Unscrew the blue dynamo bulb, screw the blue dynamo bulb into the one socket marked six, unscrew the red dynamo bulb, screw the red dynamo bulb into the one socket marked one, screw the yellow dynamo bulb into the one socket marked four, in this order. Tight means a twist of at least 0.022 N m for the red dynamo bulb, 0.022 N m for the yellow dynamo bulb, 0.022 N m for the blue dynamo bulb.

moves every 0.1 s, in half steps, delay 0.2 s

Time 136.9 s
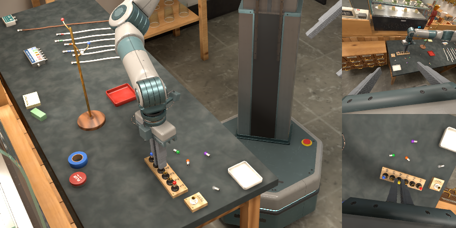C540 R470768510501600501554500416010e451694593 L577677506427568491465474590128e674686554

R497500502498638501500
R497500502500638500500
R497500502500614500500
R497500504500570500500
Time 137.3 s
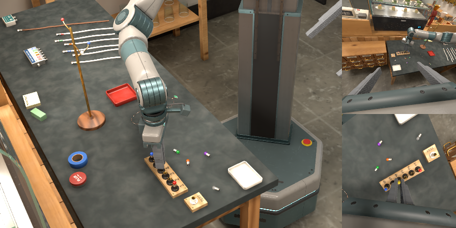C540 R470768510500600500474500404010e454698594 L577677505427568491465474590128e674686554

hold
hold
hold
hold
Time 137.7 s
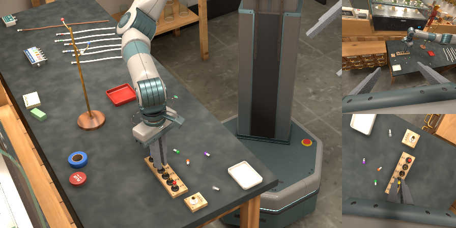C540 R470768510500600500430500429010e456700594 L577677505427568491465474590128e674686554

R497500504500498500508
R497500504500488500500
R499498503500452500500
R501496502500410500500
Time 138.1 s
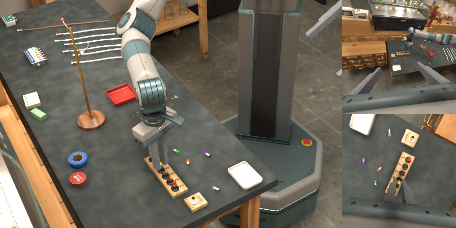C540 R470768510500600500430500429018e456700594 L577677505427568491465474590128e674686554

R501496502500380500500e494480490
R499498503500368500500
R498498501499364498500
R499498503499362498500
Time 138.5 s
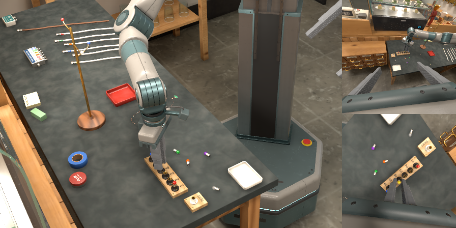C540 R470768510500600501475501403018e454698594 L577677506427568491465474590128e675686554

R499496503500360500500
R499496503500360500500
R499498503500362500500
R499498503499362498500
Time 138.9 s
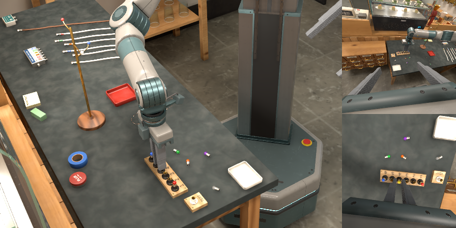C540 R470768510500600501555501417018e451694593 L577677506427568491465474590128e675686554

R499498503499362498500
R499496503499362498500
R499496503500362500500
R501498502500362500500
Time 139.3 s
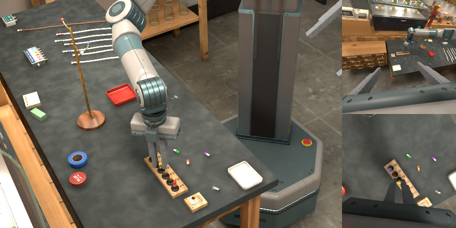C540 R470768510500600500599500485018e449690592 L577677506427568491465474590128e675686554

R501498502500360500500e502488492
R499498503502360499500
R499498503502362499500
R499496503500362500500
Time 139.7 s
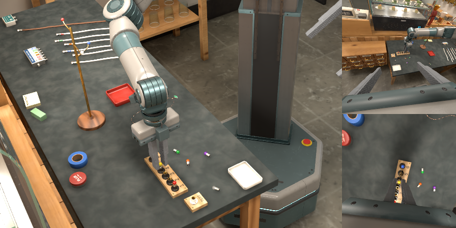C540 R470768510499600500577501564018e448686591 L577677506427568491465474590128e675686554

R499496503499362498500
R499498503499362498500
R499498503502362499500
R499498503500362500500
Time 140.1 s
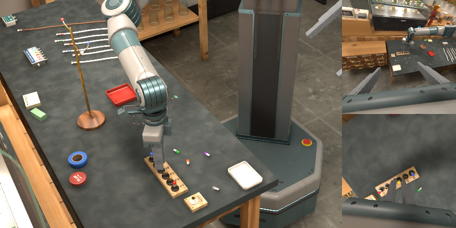C540 R470768510500600500504500600018e446684591 L577677506427568491465474590128e675686554

R501498502500360500500
R499498503500368500500
R499496503500408500500
R499496503500452500500
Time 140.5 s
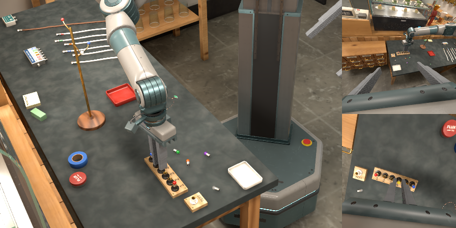C540 R470768510500600500429500570018e446681590 L577677505427568491465474590128e675686554

hold
hold
hold
R499498503500502500497
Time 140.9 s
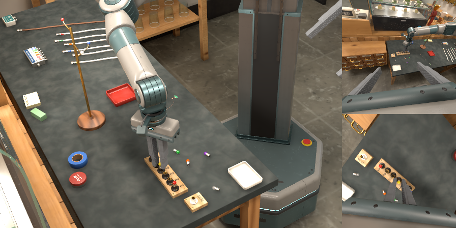C540 R470768510500600500411500545018e445680589 L577677506427568491465474590128e675686554

hold
R499498503500500500497
R499498503500500500497
R499498503500500500497
R499498503500500500497
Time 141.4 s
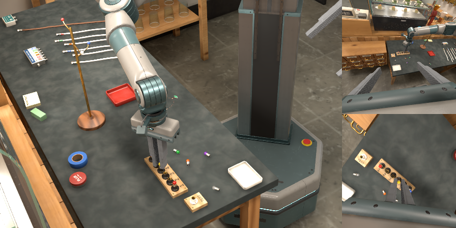C540 R470768510500600500411500546013e446680589 L577677506427568491465474590128e675686554

hold
hold
R499498503500508500500
R499498503500546500500
R499498503500590500500
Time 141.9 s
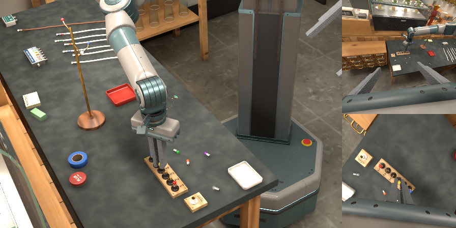C540 R470768510500600500411500546010e446680589 L577677506427568491465474590128e675686554

R499498503500622500500
R499498503498636501500e509522504
R499500503498638501500
R499500503500638500500
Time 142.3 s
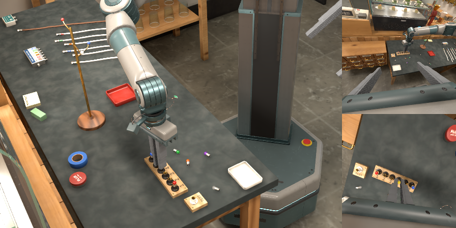C540 R470768510500600500438500578010e446681589 L577677506427568491465474590128e675686554

R499500503500638500500
R499500503500640500500
R499500503498640501500
R499500503498638501500
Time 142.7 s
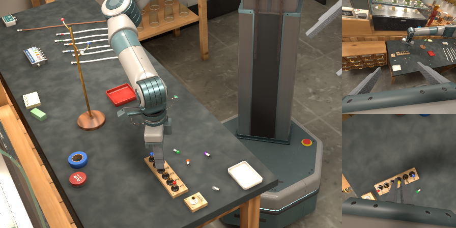C540 R470768510500600500516500599010e447684590 L577677506427568491465474590128e675686554

R499500503498638501500
R498500501500638500500
R498500501500638500500
R498500501498638501500
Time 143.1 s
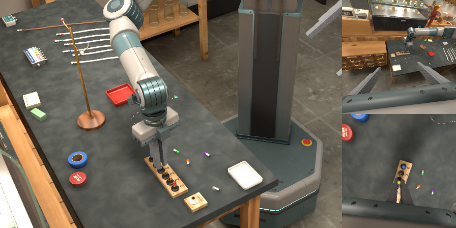C540 R470768510499600500584500554010e448687591 L577677506427568491465474590128e675686554

R498500501498640501500e516526505
R498500501498640501500
R498500501498638501500
R498500501498638501500
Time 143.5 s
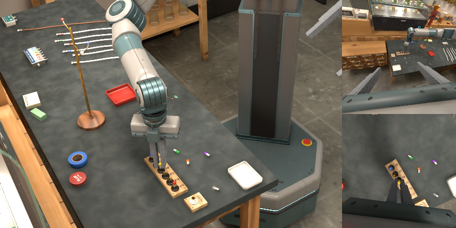C540 R470768510500600501596500473010e449690592 L577677506427568491465474590128e674686554

R498500501498638501500
R498500501500640500500
R498500501500638500500
R498500501500638500500
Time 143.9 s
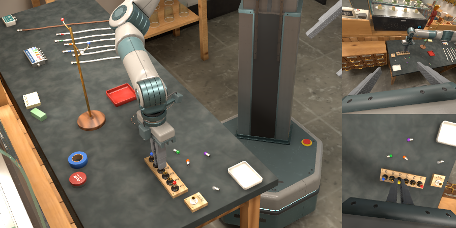C540 R470768510500600500545500411010e451694593 L577677506427568491465474590128e674686554

R498498501498638501500
R497498504498632501500
R497498504500592500500
R497498504500548500500
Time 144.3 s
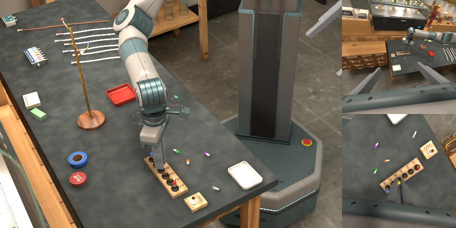C540 R470768510500600500464500407010e454698594 L577677506427568491465474590128e674686554

hold
hold
hold
R499498503500498500508
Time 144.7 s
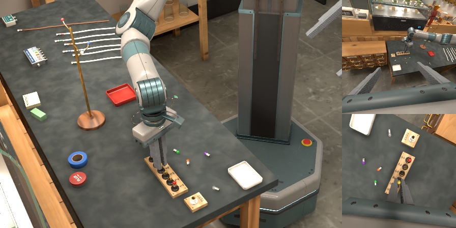C540 R470768510500600500429500429010e455700594 L577677505427568491465474590128e675686554

R499498503500488500500
R499498503500452500500
R499498503500410500500e499486489
R499498503500380500500
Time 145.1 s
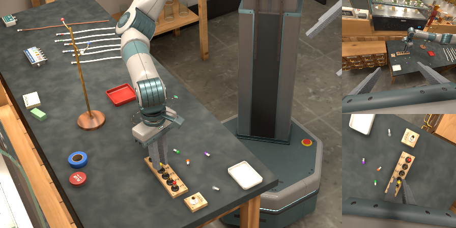C540 R470768510500600500431500428018e455700594 L577677506427568491465474590128e674686554

R501498502500366500500
R498498501500362500500
R499498503500362500500
R499498503499362498500
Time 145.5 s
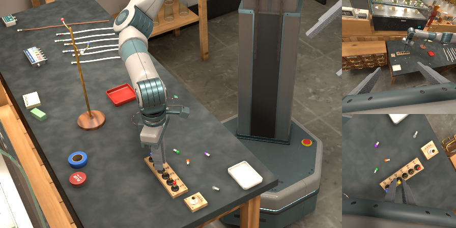C540 R470768510500600500485500401018e453697593 L577677506427568491465474590128e675686554

R499496503499362498500
R499498503499362498500
R499496503500362500500
R499498503500362500500
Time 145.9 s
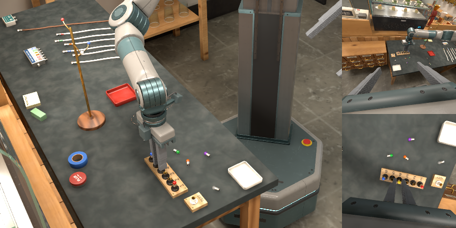C540 R470768510500600500564500423018e451693593 L577677506427568491465474590128e675686554

R499496503500362500500
R499498503500362500500
R501498502501360497500e502488495
R499498503501360497500
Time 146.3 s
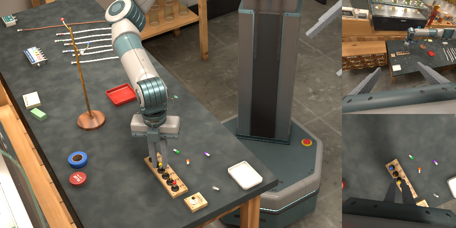C540 R470768510499600500600501495018e449689592 L577677506427568491465474590128e675686554

R499498503502362499500
R499498503500362500500
R501496502500362500500
R499496503499362498500
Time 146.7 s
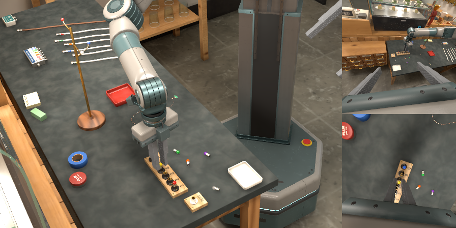C540 R470768510500600500570500571018e448686591 L577677506427568491465474590128e675686554

R499498503499362498500
R497498504500362500500
R499498503500360500500
R501498502500360500500
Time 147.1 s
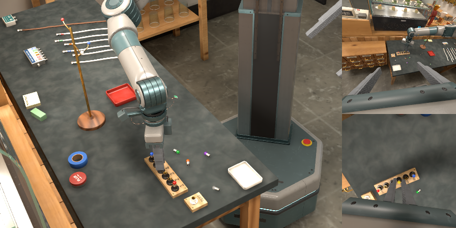C540 R470768510500600500494500600018e446683590 L577677506427568491465474590128e675686554

R499498503500368500500
R499496503500408500500
R499498503500452500500
hold
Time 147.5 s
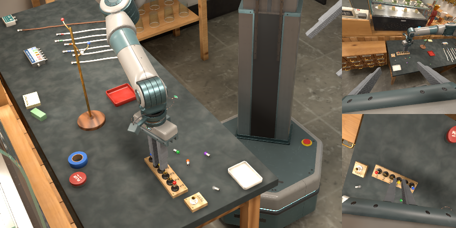C540 R470768510500600500422500563018e446680590 L577677506427568491465474590128e675686554

hold
hold
R499498503500502500497
hold
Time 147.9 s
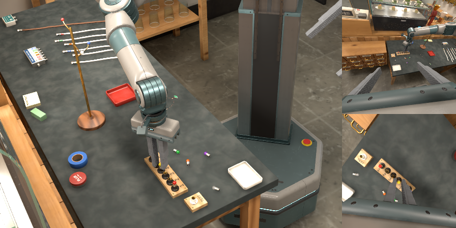C540 R470768510500600500411500545018e446680589 L577677506427568491465474590128e675686554

R499498503500500500497
hold
R499498503500500500497
hold
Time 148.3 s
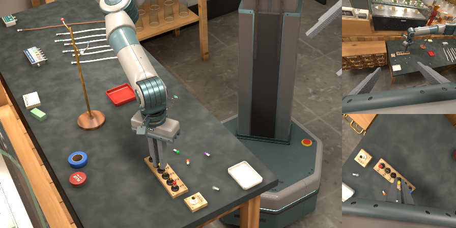C540 R470768510500600500411500546012e446680589 L577677506427568491465474590128e675686554

R499498503500508500500
R499498503500546500500
R499498503500590500497
R499498503500622500500
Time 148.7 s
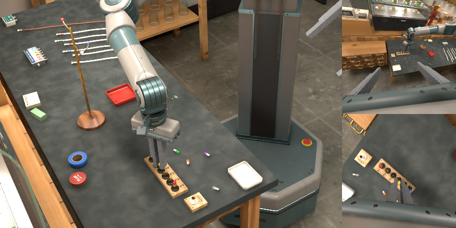C540 R470768510500600500412500547010e446680589 L577677505427568491465474590128e675686554

R499498503500634500500
R499498503498638501500e511522503
R499498503498640501500
R499498503498640501500
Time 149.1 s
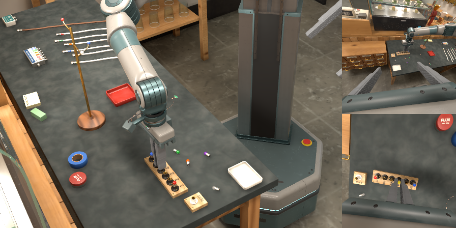C540 R470768510500600500455500589010e446681590 L577677506427568491465474590128e675686554

R499498503500638500500
R499498503500638500500
R499498503500638500500
R499498503498640501500
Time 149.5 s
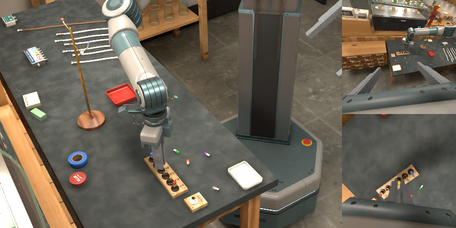C540 R470768510499600500537500593010e447685591 L577677506427568491465474590128e675686554

R499498503498640501500
R498498501498638501500
R498498501500638500500
R498498501500638500500
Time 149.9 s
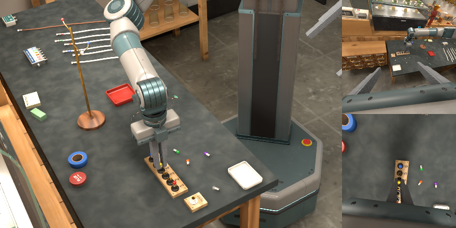C540 R470768510500600500594500535010e448687591 L577677505427568491465474590128e675686554

R498498501498638501500e517526502
R498498501498638501500
R498498501498640501500
R498498501500640500500
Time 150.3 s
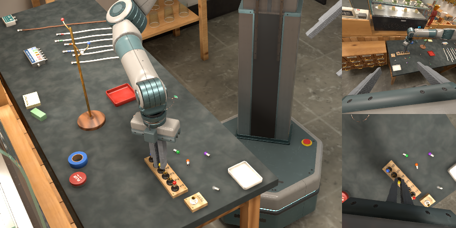C540 R470768510500600501589500454010e450691592 L577677506427568491465474590128e675686554

R498498501500638500500
R498498501500638500500
R498498501499638503500
R497498504501638502500
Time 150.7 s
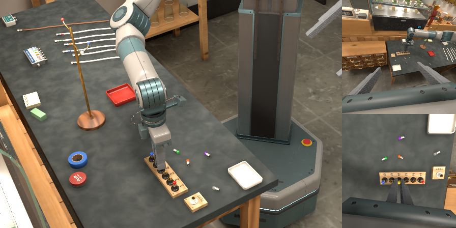C540 R470768510501600500525500403010e452695593 L577677506427568491465474590128e674686554

R497498504500632500500
R497498504500592500500
R497498504500548500500
hold
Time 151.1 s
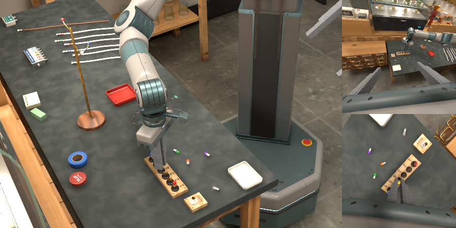C540 R470768510501600500446501416010e455699594 L577677505427568491465474590128e674686554

hold
hold
R499498503501498502508
R497498504501488502500
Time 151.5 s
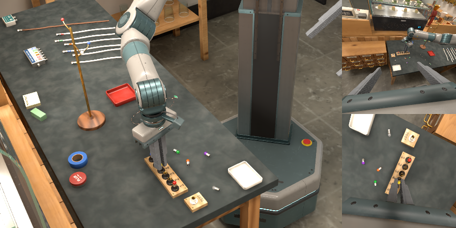C540 R470768510501600500429501429010e455700594 L577677506427568491465474590128e674686554

R499498503500452500500
R499498503500410500500
R499496503499380498500
R501496502499366498500e493480492
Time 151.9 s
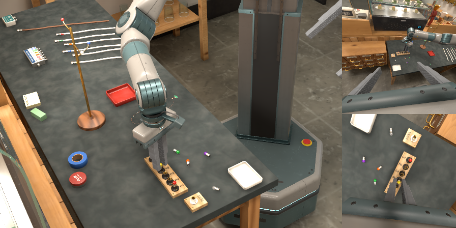C540 R470768510500600501436501423018e455699594 L577677506427568491465474590128e674686554

R501498502499362498500
R499498503500362500500
R499498503500362500500
R499498503500362500500
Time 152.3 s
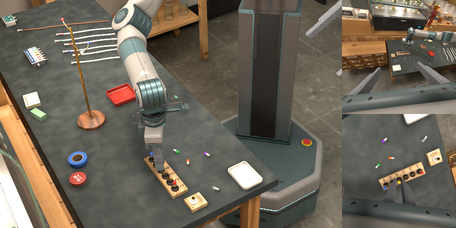C540 R470768510500600501506501400018e453696593 L577677506427568491465474590128e675686554

R499498503499362498500
R499496503499362498500
R499496503499360498500
R499496503499360498500
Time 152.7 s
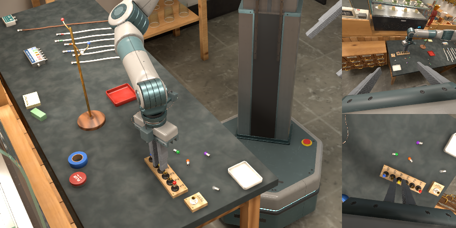C540 R470768510499600501578501438018e451692592 L577677505427568491465474590128e675686554

R499498503500362500500
R499498503500362500500
R501498502500362500500
R501498502500362500500
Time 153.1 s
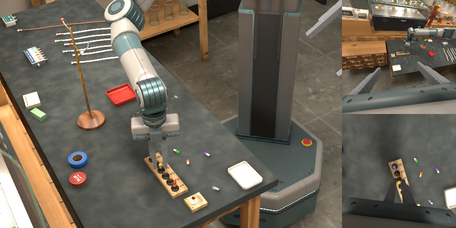C540 R470768510500600500599500517018e448688592 L577677506427568491465474590128e675686554

R499498503502362499500
R499496503502362499500e504488491
R499498503502362499500
R499498503499360498500
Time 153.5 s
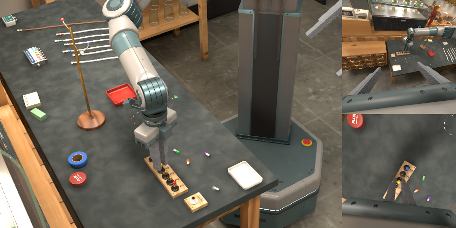C540 R470768510499600500554501584018e447685591 L577677506427568491465474590128e675686554

R499498503499360498500
R499496503500368500500
R499498503500408500500
hold
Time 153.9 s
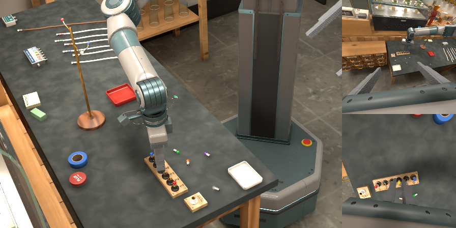C540 R470768510500600500473500596018e446682590 L577677505427568491465474590128e675686554

hold
hold
hold
R499498503500500500497
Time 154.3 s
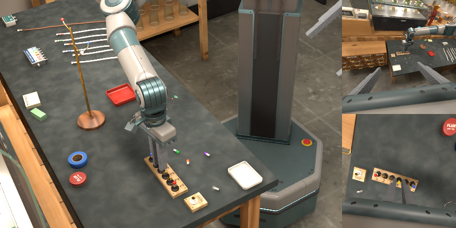C540 R470768510500600500438500578018e446681590 L577677506427568491465474590128e675686554

hold
R499498503500500500497
hold
R499498503500500500497
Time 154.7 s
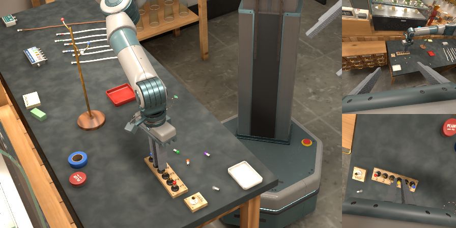C540 R470768510500600500437500578012e446681590 L577677506427568491465474590128e675686554

hold
R499498503500506500500
R499498503500546500500
R499498503500590500500
